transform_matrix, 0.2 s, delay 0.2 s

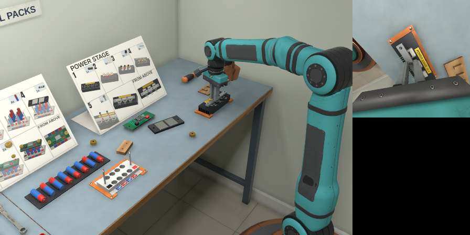R 615 233 62, -1 -1 -100, 89 46 -1, 14. Camera -718 566 850, 83 -10 -55, -13 -99 -1
matrix: -0.460 0.888 -0.005 0.615 0.888 0.460 -0.005 0.233 -0.002 -0.007 -1.000 0.062; gripper: 0.014

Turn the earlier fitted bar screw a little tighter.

matrix: -0.465 0.885 -0.001 0.614 0.885 0.465 -0.007 0.233 -0.006 -0.004 -1.000 0.062; gripper: 0.001
